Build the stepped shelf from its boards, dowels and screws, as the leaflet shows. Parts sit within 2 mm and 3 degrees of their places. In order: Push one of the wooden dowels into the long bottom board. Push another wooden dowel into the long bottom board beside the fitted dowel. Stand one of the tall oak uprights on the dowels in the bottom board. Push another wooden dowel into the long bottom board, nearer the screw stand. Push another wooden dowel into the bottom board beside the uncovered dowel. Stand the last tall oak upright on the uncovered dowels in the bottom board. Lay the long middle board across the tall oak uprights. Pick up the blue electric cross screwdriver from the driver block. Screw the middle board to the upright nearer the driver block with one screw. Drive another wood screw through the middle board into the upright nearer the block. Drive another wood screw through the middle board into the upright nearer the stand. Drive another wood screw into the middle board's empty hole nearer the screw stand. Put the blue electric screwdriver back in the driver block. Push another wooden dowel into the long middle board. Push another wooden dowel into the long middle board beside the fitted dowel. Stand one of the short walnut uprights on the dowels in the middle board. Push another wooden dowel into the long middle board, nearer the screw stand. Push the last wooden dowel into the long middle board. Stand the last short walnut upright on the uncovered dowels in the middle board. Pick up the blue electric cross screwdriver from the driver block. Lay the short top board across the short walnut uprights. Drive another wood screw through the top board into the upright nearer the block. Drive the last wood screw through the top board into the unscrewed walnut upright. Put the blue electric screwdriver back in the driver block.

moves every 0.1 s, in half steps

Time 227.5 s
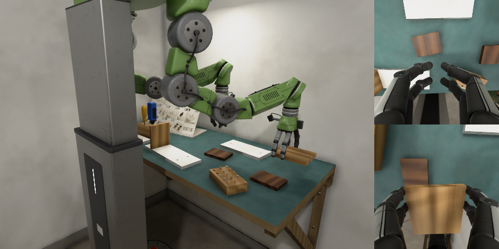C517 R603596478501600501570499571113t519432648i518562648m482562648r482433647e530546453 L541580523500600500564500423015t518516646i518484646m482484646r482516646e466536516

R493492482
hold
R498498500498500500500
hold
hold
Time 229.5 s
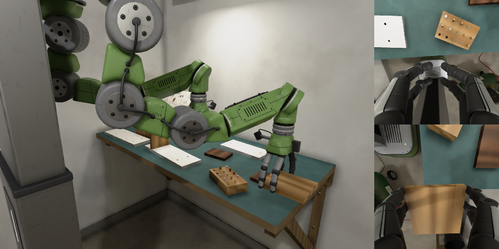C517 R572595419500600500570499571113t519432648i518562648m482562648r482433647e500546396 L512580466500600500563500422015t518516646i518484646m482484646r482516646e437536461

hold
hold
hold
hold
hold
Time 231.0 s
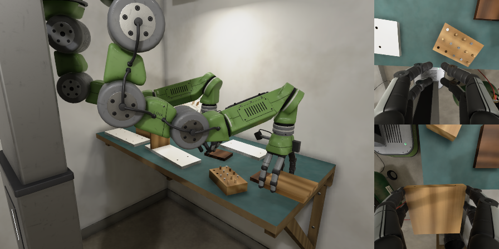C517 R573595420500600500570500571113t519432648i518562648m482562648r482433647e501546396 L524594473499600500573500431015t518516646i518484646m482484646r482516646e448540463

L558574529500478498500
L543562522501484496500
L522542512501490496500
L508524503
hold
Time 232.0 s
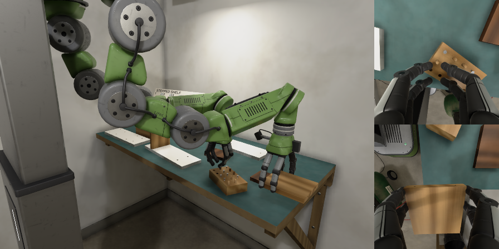C517 R573595420500600500570500571113t519432648i518562648m482562648r482433647e500546396 L534609477500600500581500441015t518516646i518484646m482484646r482516646e458542466

L498502500
L498506498
L498512498
L498516498
L498518500
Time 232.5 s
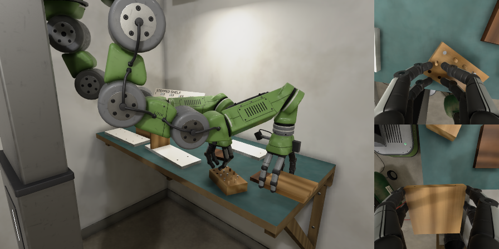C517 R573595420500600500570500571113t519432648i518562648m482562648r482433647e500546396 L535612477500600500581500441015t518516646i518484646m482484646r482516646e458542466

L496516499
L496510499
L498506500
L498502500
hold
hold
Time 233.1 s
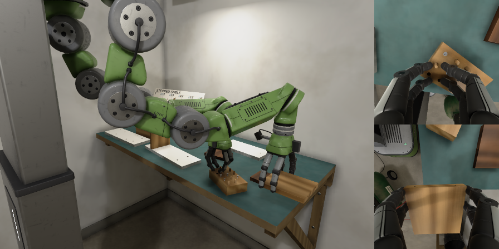C517 R573595420500600500570500571113t519432648i518562648m482562648r482433647e500546396 L535614477500600500581500441015t518516646i518484646m482484646r482516646e458543466

hold
L496500501
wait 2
L496498499t500498500i500502500m500503500r500497500
Lt500496500i500504500m500505500r500495500
Li500504500
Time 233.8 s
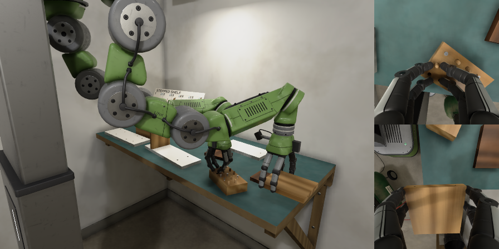C517 R573595420500600500570500571113t519432648i518562648m482562648r482433647e500546396 L534615477500600500581500441010t518513646i518487646m482487647r482513647e458543466

Lt500496500i500504500m500505500r500495500
Lt500496500i500504500m500505500r500495500
Lt500496500i500504500m500505500r500495500
Lt500501500i500499500m500505500r500495500
Lt500499499i500503499m500502499r500498499
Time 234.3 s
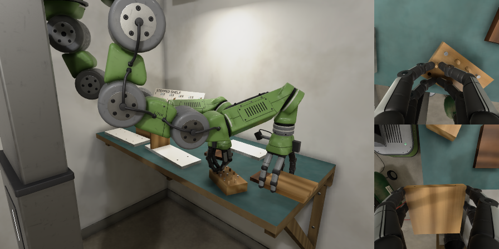C517 R573595420500600500570500571113t519432648i518562648m482562648r482433647e500546396 L534615477500600500581500441006t518511647i518488647m482493647r482507647e458543466

Lt500495498i500508497m500506497r500494497
Lt500492497i500511495m500509495r500491495
Li500510496
Li500510496
hold
Rt500538502m500433488r500574488 L498496500
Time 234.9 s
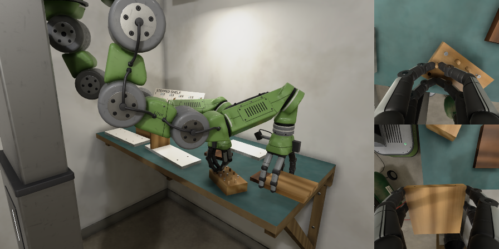C517 R573595420500600500570500571113t519432648i518562648m482562648r482433647e500546396 L534615477500600500581500441003t518509646i518490646m482494646r482506646e458543466

L498494500
L498492500
L496492499
hold
hold
hold
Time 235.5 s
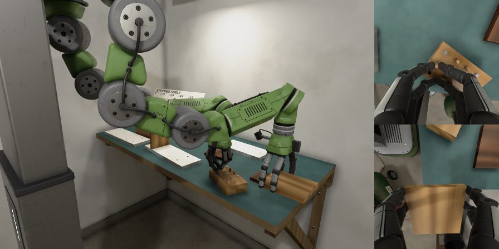C517 R573595420500600500570500571113t519432648i518562648m482562648r482433647e500546396 L534613477500600500581500441003t518509646i518490646m482494646r482506646e458543466

L498494502
L498488502
L496480499
L496472499
L496466501
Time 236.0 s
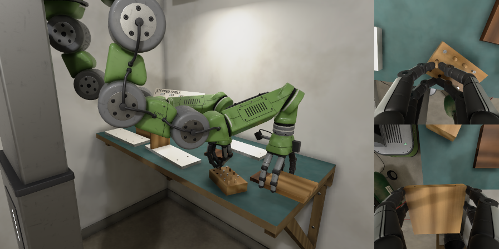C517 R573595420500600500570500571113t519432648i518562648m482562648r482433647e500546396 L534609477500600500581500441003t518509646i518490646m482494646r482506646e458542466

L495462505500498500500
L488468512500496500500
L482476521500492500500
L474486532500488500500
L468494543500486500500
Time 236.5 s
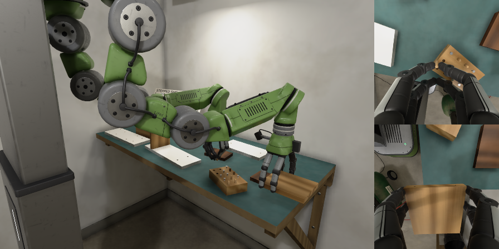C517 R573595420500600500570500571113t519432648i518562648m482562648r482433647e500546396 L530603482501600500585499447003t518509646i518490646m482494646r482506646e455542467

L460502550500484500500
L457506555502482500500
L455508555502480502500
L457508555500480502500
L457508555500482500500
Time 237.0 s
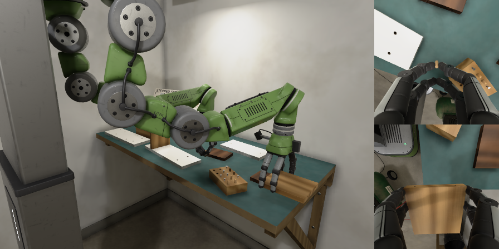C517 R573595420500600500570500571113t519432648i518562648m482562648r482433647e500546396 L520605497500600500593500462003t518509646i518490646m482494646r482506646e447545472

L457510555500482500500
L457510555500480500500
L457508557502480500500
L457508555502482500500
L458510553500482500500
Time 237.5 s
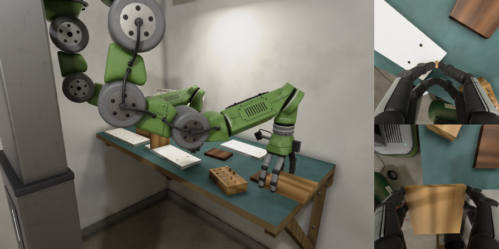C517 R573595420500600500570500571113t519432648i518562648m482562648r482433647e501546396 L509608511500600500598500478003t518509646i518490646m482494646r482506646e441548476

L460512550500482500500
L463516544502484500500
L471516533502488500500
L482514523500492500500
L490510512
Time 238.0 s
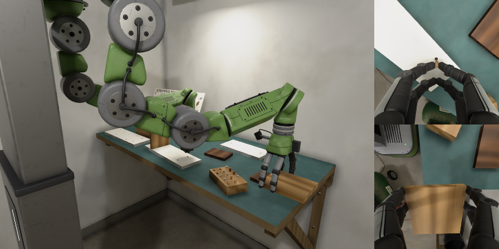C517 R573595420500600500570500571113t519432648i518562648m482562648r482433647e501546396 L502612521500600500599500490003t518509646i518490646m482494646r482506646e437550479

L495508505
L496506501502500500500
hold
hold
hold
L498500498
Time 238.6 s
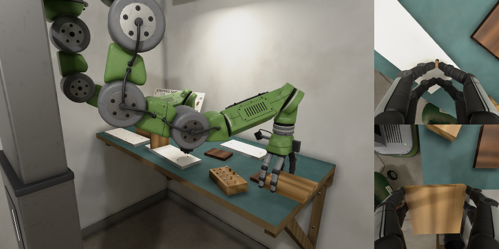C517 R573595420500600500570500571113t519432648i518562648m482562648r482433647e500546396 L502613521500600501599500490003t518509646i518490646m482494646r482506646e437550479

L498504498
L498508498498500500500
L498510498
L498512498
L498512498
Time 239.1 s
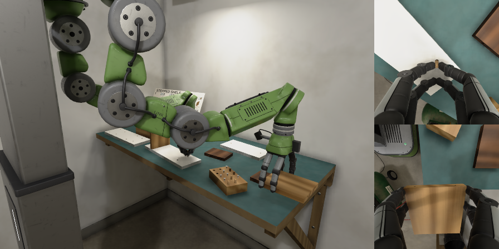C517 R573595420500600500570500571113t519432648i518562648m482562648r482433647e501546396 L502616521500600500599500490003t518509646i518490646m482494646r482506646e437551479

L498510500
L496508499
L496506499
Rt500537502r500575487
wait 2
Lt500496498i500505498m500504498r500496498
Lt499500500i500501500m500501500r500499500
Lt500501500i500499500m500499500r500501500
